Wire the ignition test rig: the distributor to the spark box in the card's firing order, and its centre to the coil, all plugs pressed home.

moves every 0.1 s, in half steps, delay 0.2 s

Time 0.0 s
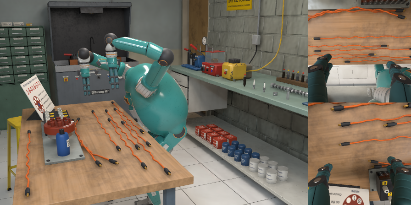C515 R389611751501600500527500404126t500425646i512574647m488574647e378565824 L439587681500600500472500596126t500575645i512426647m488426647e510551675

hold
R500494500e495510496 L500494500e497504490
R500478500e491518492 L503480500e491506474
R500462500e493512488 L503462500498500501500e487500465
R502450499500500503500e499500486 L502450499e483490467
R503446500e504490485 L502446499e481484471
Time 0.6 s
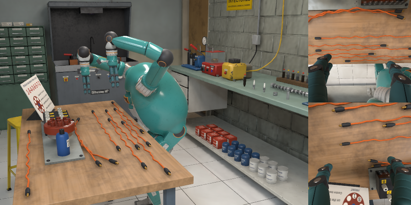C515 R389608751501600500527500404126t500425646i512574647m488574647e377567823 L439584681500600499472500596126t500575645i512426647m488426647e509551673

R501452502e506486488 L501452502500500500500e482482476
R498458501e508482491 L500458500e485480479
R500464500e508484491 L499462498e483480480
R499474498502500499500e510492493 L497472500502500499500e485484479
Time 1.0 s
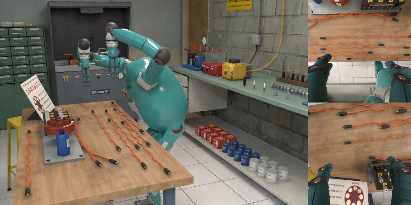C515 R389596751500600500527500404126t500425646i512574647m488574647e378565820 L440572681499600499472501596126t500575645i512426647m488426647e506548666

R497494500e505506494 L494492499e487492482
R497504500e502514496 L496502498500500497500e491500492
Re499510498 Le496504498
R500498500500500500500
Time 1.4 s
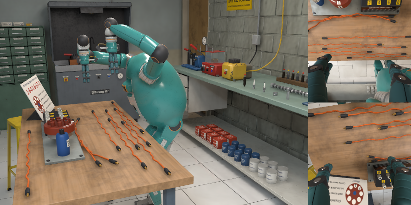C515 R389592751500600500527500404126t500425646i512574647m488574647e379563818 L439568681500600500472500596126t500575645i512426647m488426647e502545662

hold
Rt500502500i500498500m500498500 L501500502500498500500t500497500i500503500m500503500e504498502
R498500501500502500500t500511500i500489500m500489500 L498500501500466500500t500489500i500511500m500511500e533456531
R497500502t500512500i500488500m500488500e500490507 L498500501500422500500t500488500i500512500m500512500e554418567
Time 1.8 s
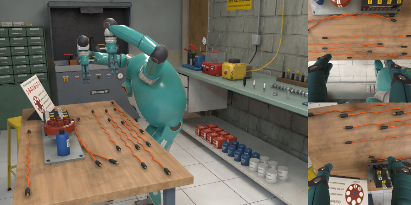C515 R388592750500600500527500404126t500425646i512574647m488574647e379564818 L439568681500600500472501596126t500575645i512426647m488426647e502545662

R495500504500504500500t500510499i500489499m500489499e500484513 L501498502498398501500t500490500i500511500m500511500
R491504504498506501500t500507499i500490499m500490499e497488512 L501498502501394502500t500493500i500511500m500511500e527450550
R487504502498508501500t500506500i500489500m500489500e498488514 L499498498501392502500t500494500i500511500m500511500e515470531
R484508505500510500500t500506500i500488500m500488500e496492515 L499502498500392500500t500494500i500511500m500511500e506484518
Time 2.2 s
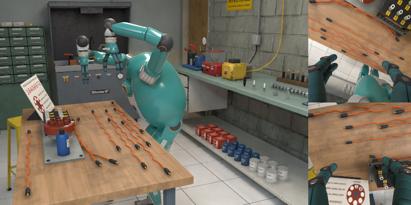C515 R387593751500600500525500403104t500438646i512560647m488560647e379563819 L439568681501600499423501564104t500562646i512440647m488440647e510532673

R482504506498512501500t500506500i500487500m500487500e496490515 L500498500498392501500t500494500i500511500m500511500e504492509
R480508507498512501500t500508500i500488500m500488500e497492517 L501498502500390500500t500493500i500511500m500511500e501500502
R480508507498512501500t500508500i500488500m500488500e497490517 L500498500500390500500t500492500i500511500m500511500e500500500
R480508507498514501500t500509500i500488500m500488500e497490517 L498500501500394500500t500491500i500512500m500512500e500500500
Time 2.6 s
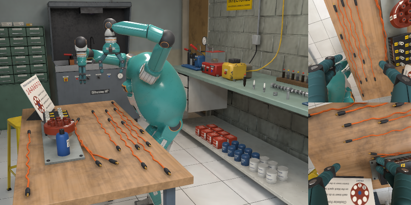C515 R384594752500600500517500401082t500446646i512545646m488545646e378561822 L439568681500600499401500487083t500554646i512454647m488454647e512527677

R480506507498514501500t500509500i500488500m500488500e498490514 L490510507506424501500t500491500i500512500m500512500e496502498
R480506507500512500500t500509500i500488500m500488500e498490514 L480524513514464502500t500491500i500512500m500512500e489510488
R480506507500512500500t500510500i500488500m500488500e500490513 L465540521525488504500t500491500i500513500m500513500
R479508508498514501500t500512500i500495500m500495500e499488516 L453552527532494506500t500489500i500506500m500506500
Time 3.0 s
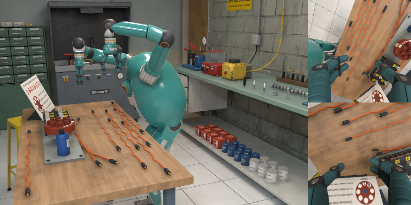C515 R379596754499600499507499400057t500456646i512531647m488531647e378559826 L438569682499600503430501429059t500544646i512467647m488467647e511527677

R480508510498512501500t500512500i500495500m500495500e499488516 L447558532536492508500t500488500i500506500m500506500
R480508510498512501500t500512500e499492516 L448558534536492508500t500487500
R480506510498514501500t500504499i500496499m500496499e498498514 L449552528533490511500t500498499i500503499m500503499
R480506510498512501500t500501500i500499500m500499500e498498514 L451542521530484513500t500490497i500509498m500509498
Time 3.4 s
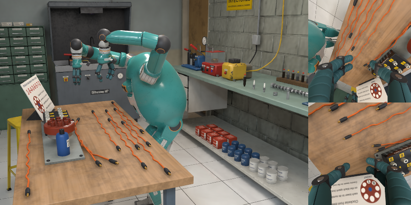C515 R375598756498600498498498400035t500470646i512522647m488522647e378556829 L427581689494596526434515427036t500531646i512477647m488477647e506534670

R481508511498512501500t500503499i500498499m500498499e497502512 L454536514528480514500t500497500i500501500m500501500
R481506511498512501500t500514496i500491497m500491497 L454530512528480514500t500490498i500505499m500505499
R481506511498512501500t500500501i500501500m500501500 L454528512528480514500t500499501i500496501m500496501
R478508511500514500500t500501500i500500501m500500501 L456528511526478515500
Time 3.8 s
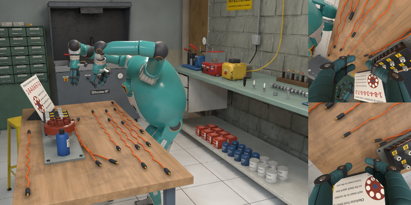C515 R371599758497600498488497401027t500475645i512520646m488520646e377556832 L416590693481587545441526424023t500523645i512482646m488482646e503541664

R478508511500514500500t500497502i500505502m500505502 L456522505524476515500
R480508513500512503500 L458512497520474517500
R481506514500512503500 L460504490519472519500
R482506513498512501500 L462500486517472517500
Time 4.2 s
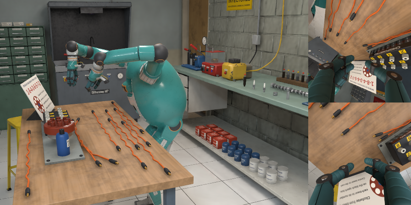C515 R366601760497600497478497403024t500478645i512519646m488519646e377557834 L406595695463574556451535420025t500522645i512479647m488479647e502544662

R481506514498512501500 L461498484517472517500
R481506514500512500500 L459498485516472518500
R481506514500514500500 L463492483514472519500
R481508514498514501500 L466484478513470518500
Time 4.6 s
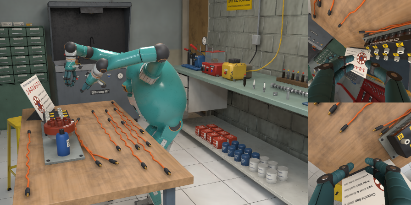C515 R362602763495600497469496405025t500478646i512521647m488521647e376558837 L397595692442560555463540416025t500522645i512479647m488479647e504544663

R482506516498512501500 L470476473513470518500
R480506517500512503500 L470472473511470519500
R479506515500512503500 L471470471511470519500
R482506516500512500500 L471468471513470518500
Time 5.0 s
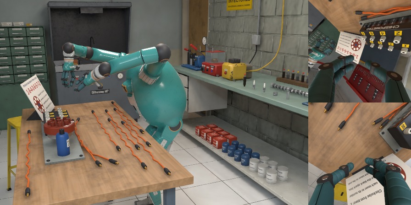C515 R357604767494600497460495409025t500478646i512521647m488521647e375559840 L389591687423546545476545414025t500522645i512479647m488479647e506544663

R483504517500514500500 L476464471513470518500
R481504519498514501500 L480458473512470516500
R481504519498512501500 L483450473512470516500
R483504520500512500500 L485448474512470516500
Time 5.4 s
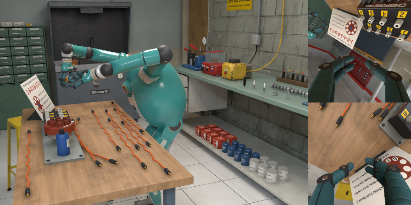C515 R353605770493600497451494413025t500478646i512521647m488521647e375560843 L383583680410531529490550414026t500522645i512479647m488479647e508546663

R484502519500512500500 L489444476514470515500
R484502519501512502500 L491438477515470516500
R484502519501514502500 L494430485516470515500
R485504521500514500500 L498422491520470510500
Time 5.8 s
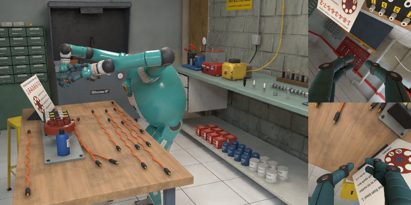C515 R349606774493600498443494418025t500478646i512521647m488521647e375560846 L380571674402518510503558418026t500522645i512479647m488479647e511549662

R487502522500512500500 L504416499521472505500
R488500521500512500500e501492512 L507408512521476502500
R490498520503512500500 L506412515520482493500
R491498519503510500500 L507424512518486484500
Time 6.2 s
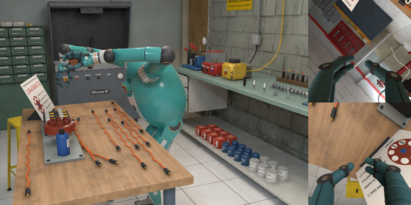C515 R346606779492600499435494424025t500478646i512521647m488521647e375561849 L380553672401511490515570430026t500522645i512479647m488479647e511547663

R491496519503510500500 L504438505517486480500
R493496520502512499500 L496456491517486475500
R493494520503512500500 L488478477516486471500e387556462
R493494518504510499500 L483496467516486471500e383546477
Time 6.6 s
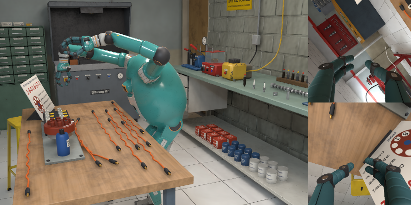C515 R344606783492600501429495430025t500478646i512521647m488521647e375559852 L381537673405525480532575442026t500522645i512479647m488479647e504548661

R495494516504510499500 L480510460516484471500e400528492
R493496518503510500500 L476524453516482471500
R491498519503510500500 L474532452514480472500
R490500517503512500500 L476540453514480472500
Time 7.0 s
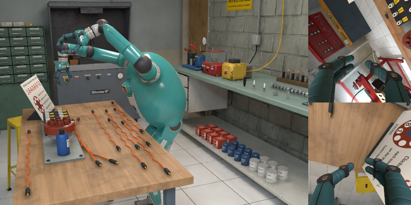C515 R343605787493600504423497436025t500478646i512521647m488521647e376559853 L377538665416548476554572457026t500522645i512479647m488479647e481557655

R488502514503512500500 L480550453514480472500
R486502515503512500500 L482560451514480472500
R485502516501512502500 L484566452515480474500
R485504516501512502500 L484568455515480474500
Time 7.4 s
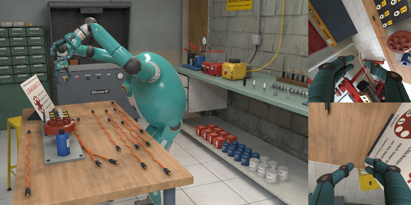C515 R340604791493599507418498443025t500478646i512521647m488521647e376558854 L373548655432568471574562474026t500522645i512479647m488479647e467559657

R484504515501510502500 L487572455515480474500
R484506515501510502500 L489574458514480475500
R482506516500512503500 L497580460515480474500
R483506517500512503500 L507586465515480474500
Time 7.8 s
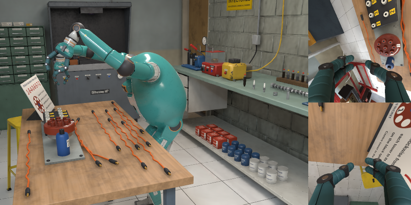C515 R337605795492599509413498450025t500478646i512521647m488521647e376559855 L371564645452583472587548493026t500522645i512479647m488479647e459561659

R483506517500512503500 L513592468514478475500
R484506515500512503500 L517594470513478473500
R485504514501510502500 L517594470515480474500e479518505
R487504512501508502500 L515596469515480474500
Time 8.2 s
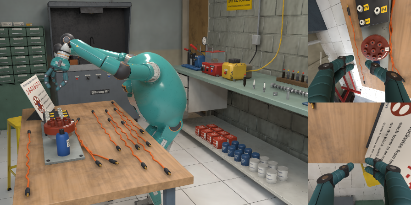C515 R333607798491599509409496458025t500478646i512521647m488521647e376560857 L373584637474593476595530512026t500522645i512479647m488479647e454565660

R492504509501506502500 L514584472513482478500
R495504506500504500500 L512570479510486480500
R497500502 L508540487506490488500
L504516495
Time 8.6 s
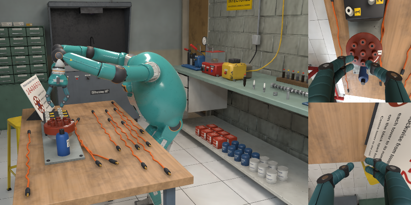C515 R330608801491599510407495463025t500478646i512521647m488521647e376560857 L378604631495599485596510528026t500522645i512479647m488479647e448570662

hold
hold
R500500500
hold
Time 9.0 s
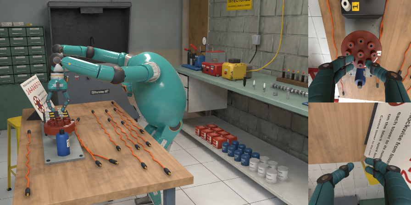C515 R330608801491599510407495464025t500478646i512521647m488521647e376560857 L378607630498599486595506531026t500522645i512479647m488479647e446572663

hold
B500503500
B501506500
B502508500
B502511500
B503514500
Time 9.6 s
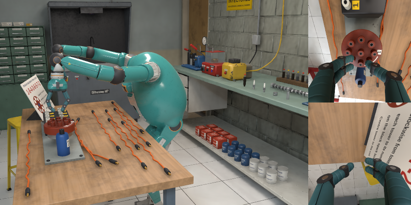C515 R330608799491599510407495464025t500478646i512521647m488521647e376560856 L379607629498599486595506531026t500522645i512479647m488479647e446572662

B503517500
B504519500
B504522500
B505524500
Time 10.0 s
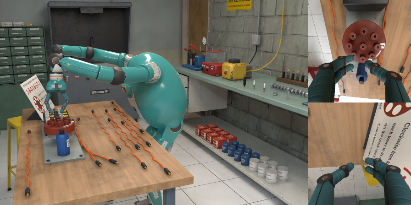C515 R331608793491599510407495464025t500478646i512521647m488521647e376560850 L379607622498599486595506531026t500522645i512479647m488479647e447572656

R500500500 B505526500
B505528500
B506531500
B506532500
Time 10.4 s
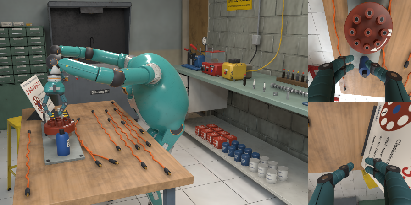C515 R332608782491599510407495464025t500478646i512521647m488521647e377560840 L380607611498599486595506531026t500522645i512479647m488479647e448572646

B507534500
B507535500
B507536500
B507537500
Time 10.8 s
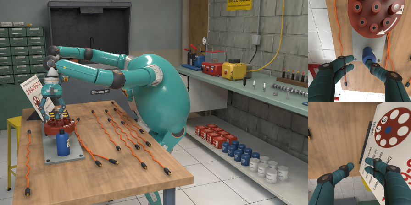C515 R333608767491599510407495464025t500478646i512521647m488521647e379560825 L381607596498599486595506531026t500522645i512479647m488479647e449572631

B507538500
B507538500
B508539499
B508539499
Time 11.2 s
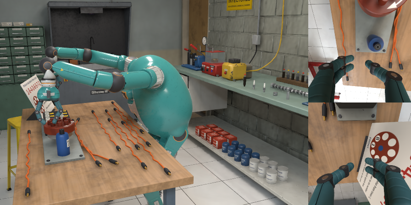C515 R335608750491599510407495464025t500478646i512521647m488521647e380560809 L383607580498599486595506531026t500522645i512479647m488479647e450572615

B507539500
B507539500
B507539500
B507538500
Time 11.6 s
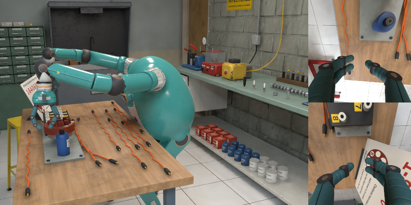C515 R336608733491599510407495464025t500478646i512521647m488521647e382560791 L384607562498599486595506531026t500522645i512479647m488479647e452572597

B507537500
B507535500
B507534500
B507533500
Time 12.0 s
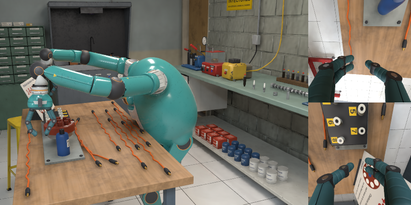C515 R338608716491599510407495464025t500478646i512521647m488521647e383560774 L386607545498599486595506531026t500522645i512479647m488479647e453572580

B506531500
B505529500
B505528500
B505526500
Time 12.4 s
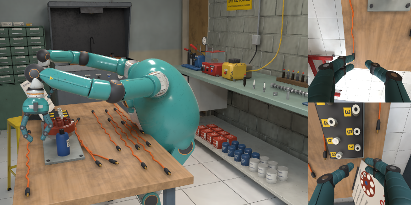C515 R339608701491599510407495464025t500478646i512521647m488521647e384560759 L387607531498599486595506531026t500522645i512479647m488479647e454572565

B505523500
B504520500
B503518500
B503516500
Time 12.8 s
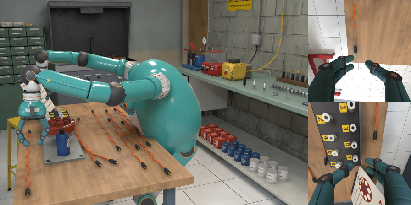C515 R340608690491599510407495464025t500478646i512521647m488521647e385560748 L388607519498599486595506531026t500522645i512479647m488479647e455572554

B503513500
B502511500
B501508500
B501504500
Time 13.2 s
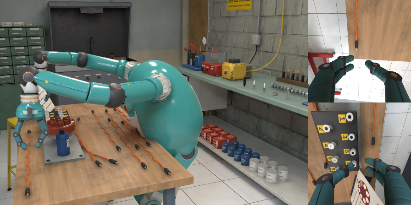C515 R340608683491599510407495464025t500478646i512521647m488521647e386560741 L388607513498599486595506531026t500522645i512479647m488479647e456572546

hold
hold
hold
hold
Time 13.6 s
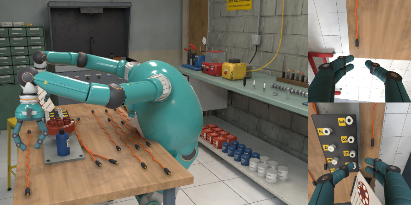C515 R340608682491599510407495464025t500478646i512521647m488521647e386560738 L388607511498599486595506531026t500522645i512479647m488479647e456572544

hold
R484494492 L497512500
R465490486 L493526498
R452504478 L491546494
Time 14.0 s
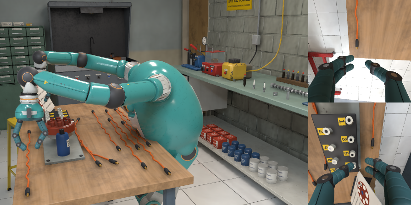C515 R340608682491599510407495464025t500478646i512521647m488521647e386560739 L388607511498599486595506531026t500522645i512479647m488479647e456572544

R444528474501502502500 L487562492
R449560478 L484574492
R459586485 L482576493
R471600491 L485574494
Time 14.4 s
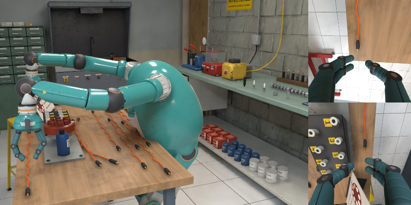C515 R329611677491599511407495465025t500478646i512521647m488521647e385562727 L386618510499599486595506531026t500522645i512479647m488479647e455576545

R480600493 L487570492
R485580494e499536486 L488554494
R489556496 L492534496
R496528498 L496514498500500500500
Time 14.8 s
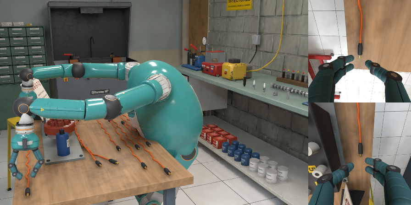C515 R324632675491599511407495465025t500478646i512521647m488521647e384573720 L383634509499599486595506531026t500522645i512479647m488479647e452583547

L500504500
hold
hold
R502522486 L499520508500496500500
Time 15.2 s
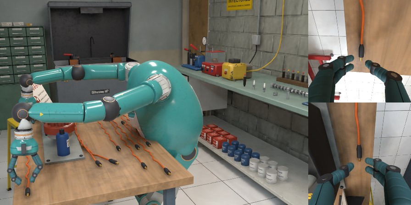C515 R323637675491599511407495465025t500478646i512521647m488521647e384576719 L382637508499599486595505531026t500522645i512479647m488479647e450585548

R504546475500502500500 L499540518499494498500
R505554479500502500500 L497550517499494498500
R502548489 L499544508
R499534496 L501534504
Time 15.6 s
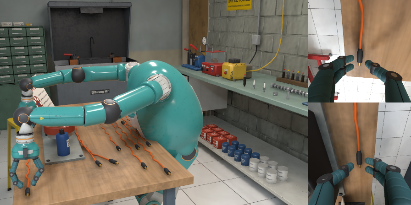C515 R323644671491599511406495465025t500478646i512521647m488521647e384579716 L382643511500599486594505533026t500522645i512479647m488479647e451588548

R502522499 L500520500
R500510500 L500510500
hold
hold
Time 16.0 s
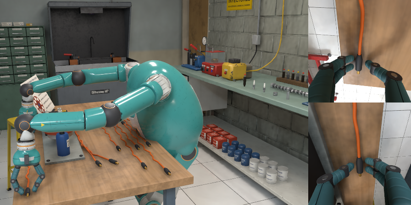C515 R324649671490599510406495466025t500479645i512521647m488521647e385583714 L382649511500599486594505534025t500521645i512479647m488479647e451591548

Lt500502501
Rt500503501i500496500m500496500 Lt500497501i500505500m500505500
Ri500495500m500495500 Lt500496501
Rt500504501i500495500m500495500 Li500506500m500506500
Rt500505500i500495500m500495500 Lt500495500i500506500m500506500
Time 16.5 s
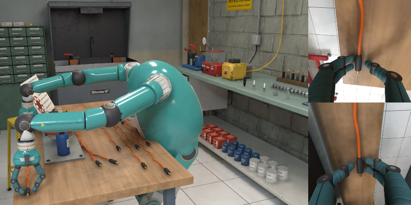C515 R324649671491599510406495466024t500479645i512520647m488520647e385583714 L382649512500599486594505534024t500521645i512479647m488479647e451591548

Rt500506500i500495500m500495500 Lt500494500i500501500m500503500
Ri500495500m500495500 Lt500494500m500499500
Rt500501500i500499500m500499500 Lt500495498i500505498m500505498
Rt500511495i500492496m500492496 Lt500485492i500515494m500514494
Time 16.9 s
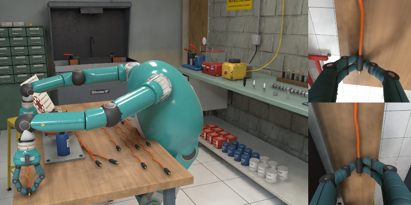C515 R324649671491599510406495465014t500483646i512514647m488514647e385583714 L382649512500599486594505534014t500517646i512485647m488486647e451591548

Rt500522489i500484492m500484492 Lt500476487i500522491m500523490
Rt500529484i500478489m500479489 Lt500473484i500523489m500523489
R497502500m500480490 L497502500i500522490
R499478496 L497478502t500474485
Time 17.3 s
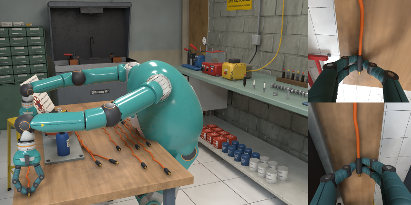C515 R324649671491599510406495465010t500484645i512512646m488512646e385583714 L382649512500599486594505534010t500514645i512487646m488487646e451592548

R501450492 L496448508t500474486
R504430489t500522489i500483492m500484493 L498430511t500479490i500518492m500518492e502462493
R507436490t500519492i500485494m500486495 L501436512t500482492i500516494m500515494
R505462494 L500462507
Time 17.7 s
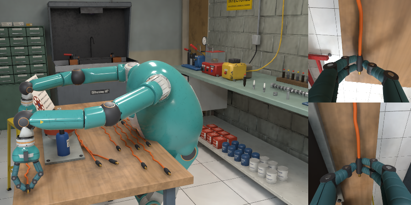C515 R323644670490599510406495465009t500485644i512512646m488512646e384580714 L381644512500599486594505534009t500514644i512487646m488488646e451589547

Rm500486494 L498490501i500516493
hold
hold
hold
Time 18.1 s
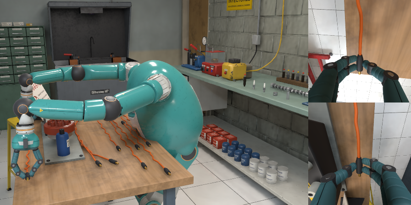C515 R325636668490599510406495465010t500485645i512513646m488512646e385576714 L382635514500599485594505534010t500514645i512487647m488488646e452585547

R502486499 L501486502
R502468499 L501470504
R505444496 L502444506
R506424495e505454494 L503426508
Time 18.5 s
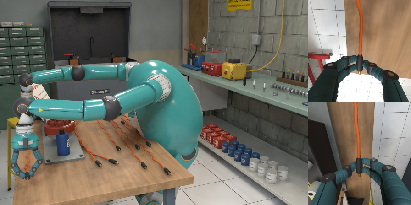C515 R325635668490599511406495465010t500485645i512513646m488512646e385576714 L382634514500599486594505534010t500514645i512487647m488488646e452584547

R508410494 L503412508
R509404496 L503408508
R511404494 L504404509
R509404496 L506406511
